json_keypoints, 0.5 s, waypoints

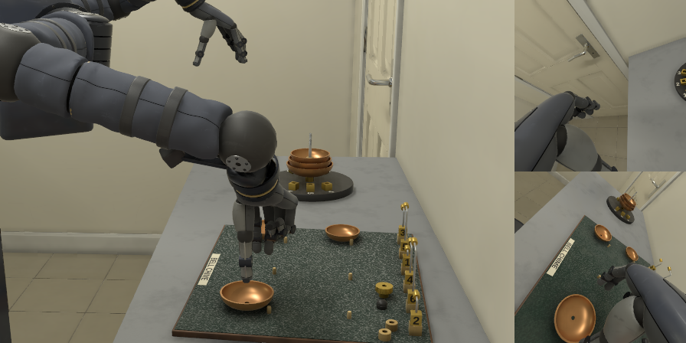R 200 -610 78, 0 0 -100, 66 75 0, 82, tips 15 -2 125, 24 95 125, 6 95 126, -10 40 66, -22 39 60. L 484 104 247, 0 0 -100, -100 0 0, 96, tips 15 12 123, 21 -106 124, 4 -106 125, -13 -107 122, -28 -104 102. Base. Camera -248 -1460 491, 45 85 -29, 88 -47 0
{"right": {"points": [199.3, -609.6, 198.1, 166.1, -647.8, 78.0, 233.3, -571.4, 78.2], "thumb": [14.7, -1.6, 124.6], "index": [23.7, 95.3, 125.3], "middle": [6.1, 95.1, 125.6], "ring": [-9.9, 39.8, 66.0], "little": [-21.7, 38.9, 59.5]}, "left": {"points": [484.0, 104.4, 367.3, 425.9, 104.3, 247.4, 541.9, 104.4, 247.3], "thumb": [15.1, 12.0, 123.1], "index": [21.1, -105.7, 124.2], "middle": [4.0, -106.2, 125.3], "ring": [-12.5, -106.9, 121.6], "little": [-28.1, -104.4, 102.2]}, "base": [0.0, 0.0, 0.000]}

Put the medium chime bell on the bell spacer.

{"right": {"points": [193.1, -616.5, 196.0, 160.2, -655.0, 75.9, 226.7, -577.9, 76.1], "thumb": [14.9, -2.1, 124.2], "index": [24.1, 95.5, 125.7], "middle": [6.0, 94.6, 125.4], "little": [-21.5, 38.8, 59.5]}, "left": {"points": [484.3, 104.9, 367.2, 426.2, 104.8, 247.2, 542.2, 104.9, 247.1]}}
